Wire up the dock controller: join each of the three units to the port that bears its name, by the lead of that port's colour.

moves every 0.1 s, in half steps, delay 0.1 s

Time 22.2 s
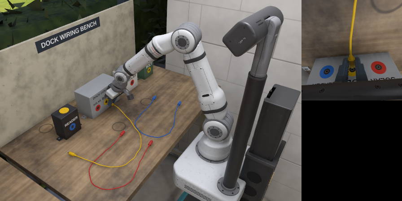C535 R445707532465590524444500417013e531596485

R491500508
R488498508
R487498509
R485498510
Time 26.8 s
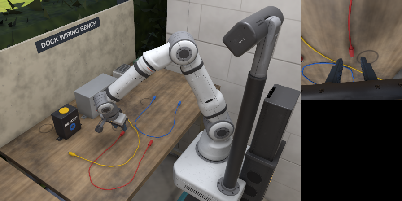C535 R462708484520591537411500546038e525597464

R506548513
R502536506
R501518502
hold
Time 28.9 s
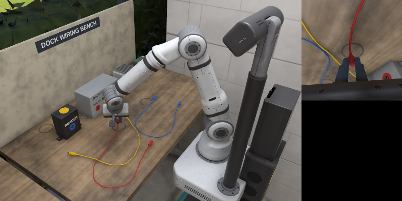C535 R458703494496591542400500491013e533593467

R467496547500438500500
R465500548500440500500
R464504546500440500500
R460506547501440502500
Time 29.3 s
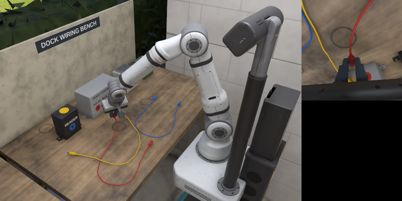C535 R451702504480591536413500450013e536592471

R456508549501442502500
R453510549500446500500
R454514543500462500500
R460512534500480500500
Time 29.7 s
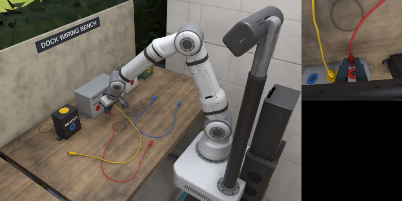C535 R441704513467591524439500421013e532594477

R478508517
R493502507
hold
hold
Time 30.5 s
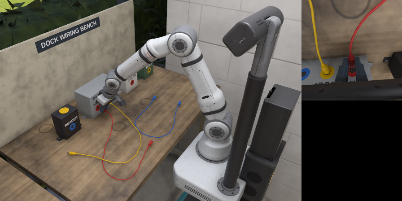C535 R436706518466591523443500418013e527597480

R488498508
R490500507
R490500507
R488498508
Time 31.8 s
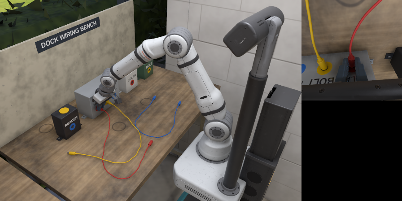C535 R432707521468592522443500418013e523599483

R500498500
R503498498
hold
hold
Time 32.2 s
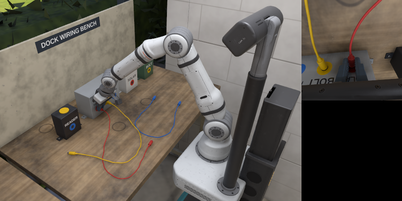C535 R432707521466591523443500418013e523599482

R502498499502500499519
R500498500
hold
hold
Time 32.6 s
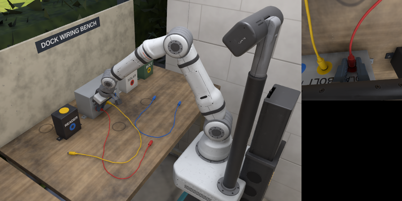C535 R432707521467591524443501418023e523599482

hold
hold
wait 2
R516476499500510500500
R534452501500522500503
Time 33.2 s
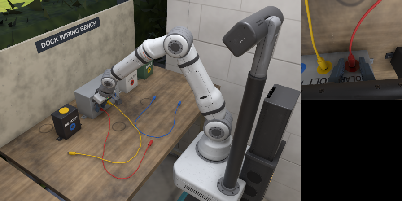C535 R432706521467591524443501418032e523599482

R564444512500538500500
R588456529500550500500
R598476544500558500500
R601490552500562500500
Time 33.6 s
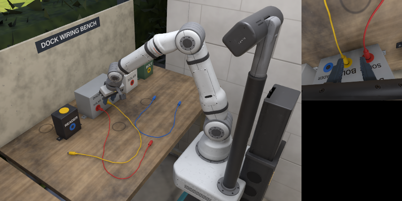C535 R446696525474591532422500438035e534594479

R598500554500564500500
R596502555500566500503
R595504554502566499500
R596504555502564499500
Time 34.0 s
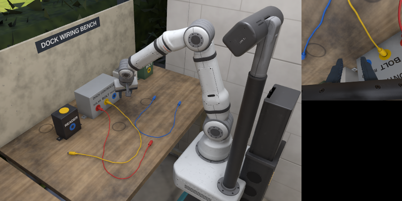C535 R467696536491591541402499479038e542591479

R602506557501562497500
R604506557499560498500
R600514555500554500500
R593522551502542499500
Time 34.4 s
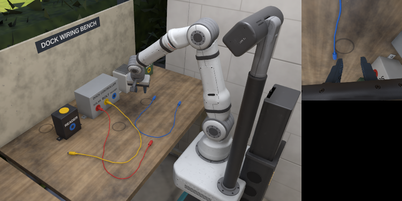C535 R487697547509591541403500523038e545590481

R573526540502524499500
R551526525
R526518514
hold
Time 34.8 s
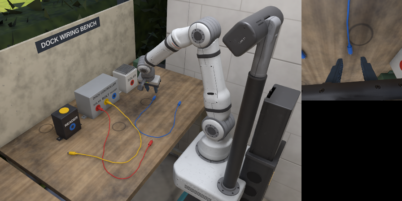C535 R501702554515591539407500537038e547590484

R500500500
hold
hold
hold
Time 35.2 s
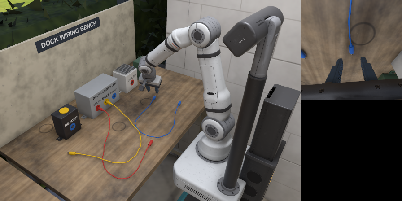C535 R502703554516591539407500537038e547590485

R503518508
R507538517
R509554520
R509556516500502500500
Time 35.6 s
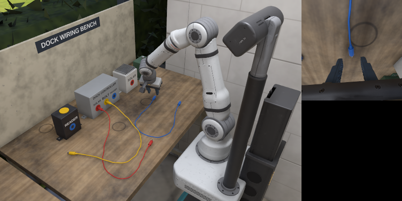C535 R502708557516591539407500537038e545591487

R507548510
R503536505
R501518502
R500506500
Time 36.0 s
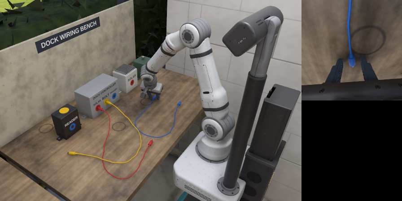C535 R504717558516591539407500538038e540594493

hold
R500500500500500500462
hold
hold
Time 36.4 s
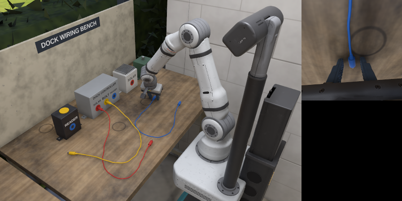C535 R504717559516591539407500538031e540595493

hold
hold
hold
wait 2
R500472500500494500500
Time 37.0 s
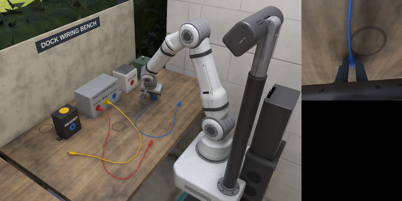C535 R504717559516591539407500538013e540595493

R496444498500488500500
R488418486500482500500
R474412472500476500500
R453426452500472500500
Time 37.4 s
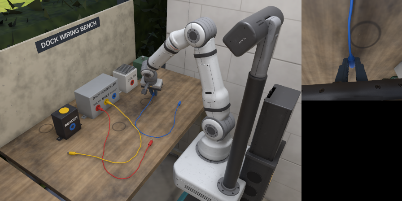C535 R503708558513591540405500531013e546591488

R437450436500468500500
R424476428500466500500
R421492423500464500500
R419500420500462500500
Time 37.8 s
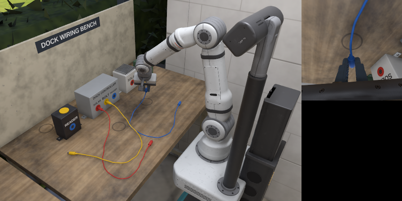C535 R490696546504590543400500509013e551589479

R417500418497460499500
R419500420497460499500
R419502420498460501500
R419502420498458501500
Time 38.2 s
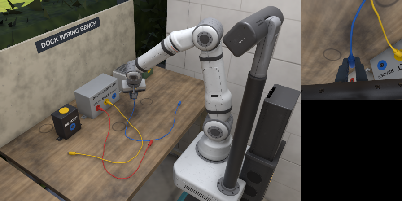C535 R474696529493591542402501481013e548589475

R417500418498458501500
R417500418498460501500
R419502420500460500500
R419500420500462500500
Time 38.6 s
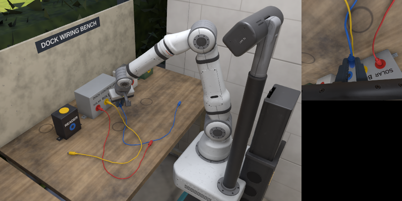C535 R457696512481591537411501453013e542590472

R419500420498464501500
R420500419498464501500
R420502419498466501500
R417504421498470501500
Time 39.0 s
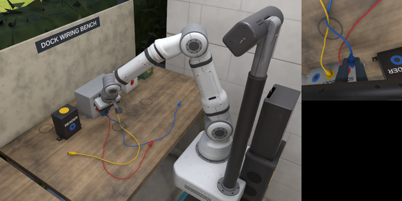C535 R440696496472591531427501432013e534593470

R415510429498474501500
R416524448500480500500
R423538468500488500500
R439544489500494500500
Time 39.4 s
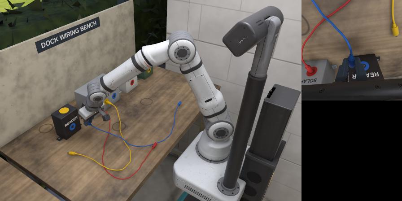C535 R422698482467591525441501419013e522598466

R459540504
R481522508
hold
hold
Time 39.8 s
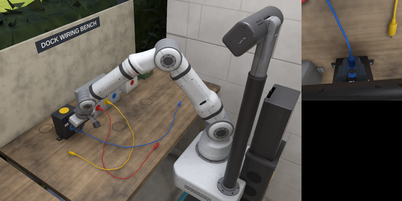C535 R413706481467591524443501418013e512604466

hold
R495502506
R490504510
R486504512498502501500
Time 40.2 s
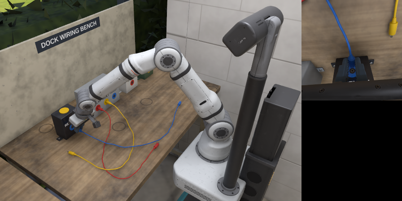C535 R413706481466591524443501418013e512604466

R488500511
R488498508
R488500508
R488500508
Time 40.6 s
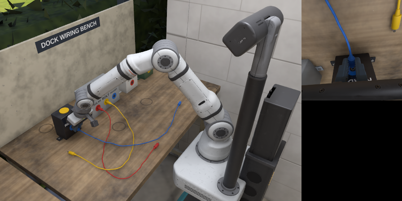C535 R410707483466591523443500418013e510606467

R490498510
R486498512
R485498513
R482500512
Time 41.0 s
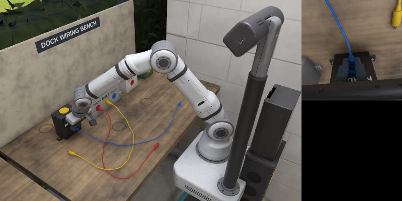C535 R408707484467592523443500418013e508607468

R480500514
R483500511
hold
hold
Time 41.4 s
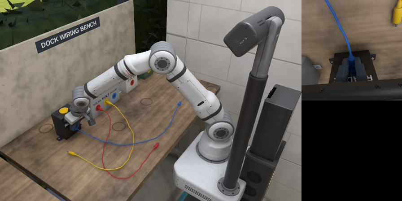C535 R407707485468592523442500418014e507608468

R490500507
R495500503
R500500500
R502500499
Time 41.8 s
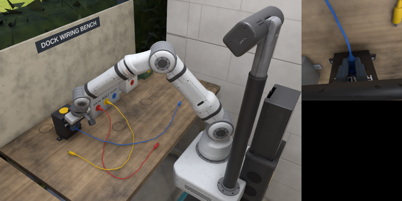C535 R407707485467591523443500418014e508607468

R503498498
hold
hold
R502498499500500500518
R500498500
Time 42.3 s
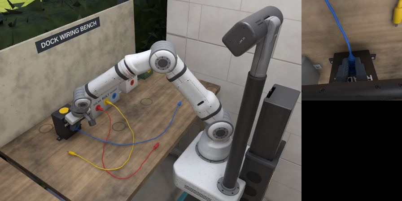C535 R407707485466591524443500418014e508607468

hold
hold
hold
hold
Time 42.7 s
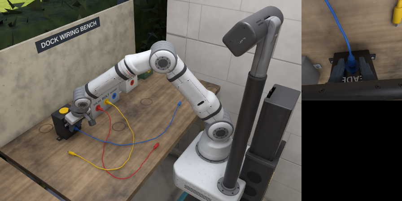C535 R407707485466591524443500418032e508607468

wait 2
R507480493500498500500
R514460481500494500504
R519446458500490500500
R519452436500488500506
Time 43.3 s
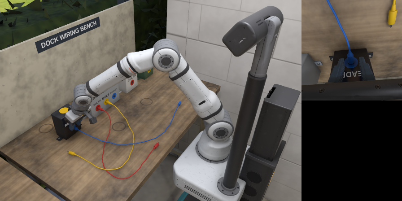C535 R409701482465591523445500417032e511605467

R516472417500486500500
R511494406501486502500
R507514408501488502500
R507526418500490500500
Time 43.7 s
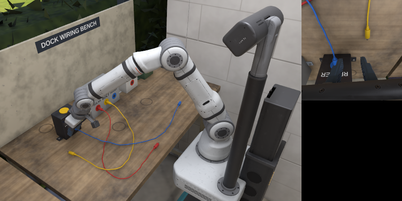C535 R412697465462591520453500412038e516601462

R507530439
R505526458500496500500
R503516476
hold
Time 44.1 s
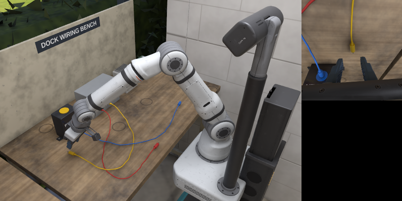C535 R413702453462590519457500410038e515603457

hold
hold
R492518506
R484538509
R481556511
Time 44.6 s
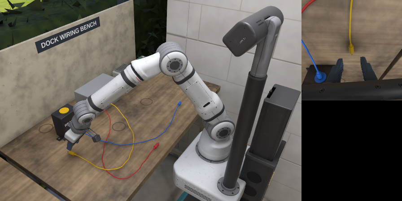C535 R413704453462590518457500410038e514603456

R483558507
R489548505
R495536503
R499518503
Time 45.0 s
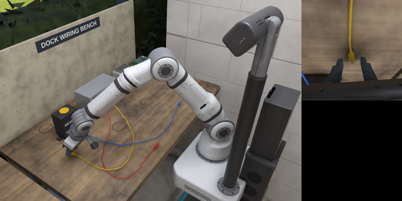C535 R409715455462591518457500410038e507608456

hold
R500500500
R500500500499500498462
hold
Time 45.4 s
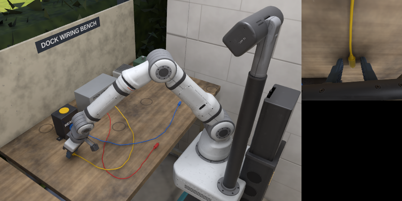C535 R409718455462591518457500410038e506609456

hold
hold
hold
hold
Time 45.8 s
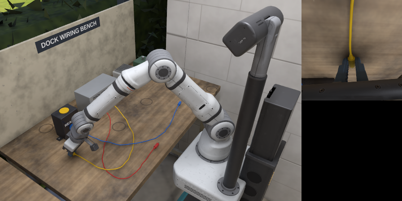C535 R409718455462591518457500410014e506610456

hold
hold
R502470499
R504440502500502500500
R512412518
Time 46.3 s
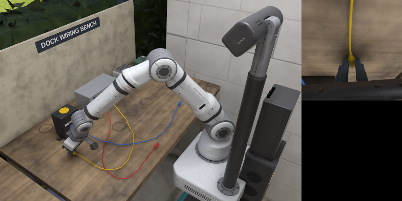C535 R409714455462591518457500410014e507609456

R523410537500502500500
R540426562500502500500
R555452581500502500500
R562478594500504500500
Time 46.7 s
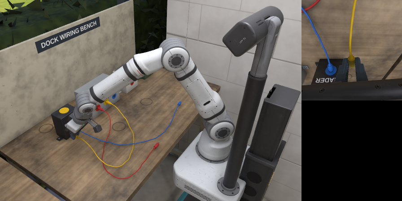C535 R415698464462591518455500410014e517601460

R563494600
R563500600
R565500599502504499500
R565500599
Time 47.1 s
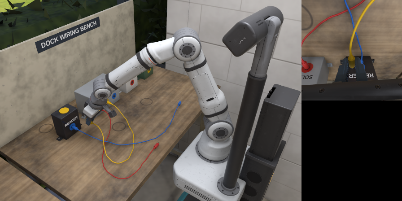C535 R429696485463591519454499411014e529595468

R565500599500504500500
R563498600500504500500
R565498599502504499500
R565500599502504499500
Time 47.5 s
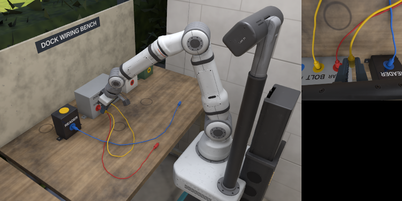C535 R442696505463591520452499413014e538591473

R565500599502504499500
R563500600502504499500
R563498600502504499500
R565500599500504500500
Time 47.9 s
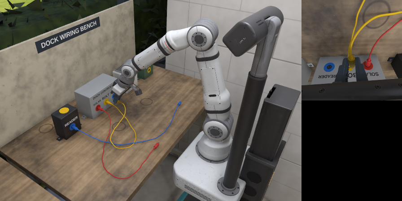C535 R455696525464591521449500414014e544590478

R565500599500504500500
R565500599502504499500
R564500601502504499500
R566498600502504499500
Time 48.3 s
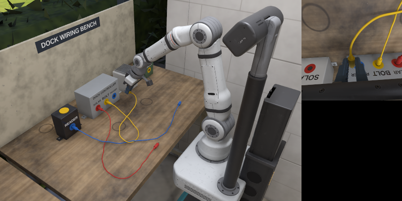C535 R469696546464591521447499415014e548590483

R565498599
R564500597502504499500
R563500600
R566500600500504500500
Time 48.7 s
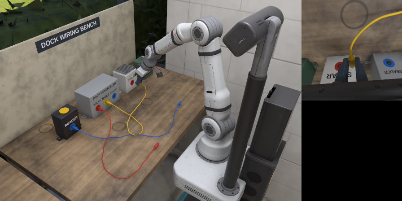C535 R482696566465591522445500416014e550591490

R565500599
R565500599502504499500
R565500599
R562502598
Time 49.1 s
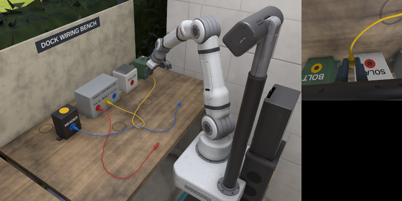C535 R496696587466591523444500417014e551594500

R558508599500502500500
R541524598
R520538590
R497546567
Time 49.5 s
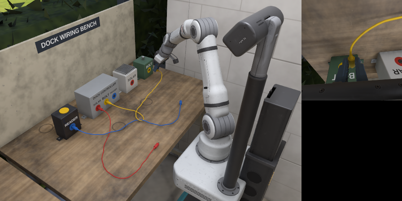C535 R506699607466591523443499418014e553600514

R484542540
R485524517
hold
R500498500
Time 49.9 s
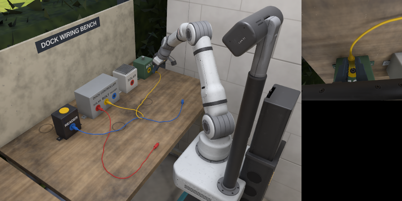C535 R504707615466591523443500418014e550607524

hold
hold
hold
hold
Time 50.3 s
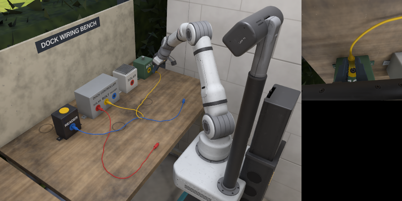C535 R504706615466591523443500418014e550607524

hold
R495502503
R490504507
R487504509
R487502506
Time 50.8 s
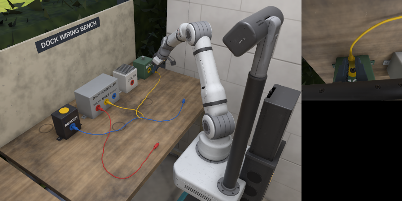C535 R503707616466591523443500418014e549608525

R487500506
R488500508
R490500510
R488498508
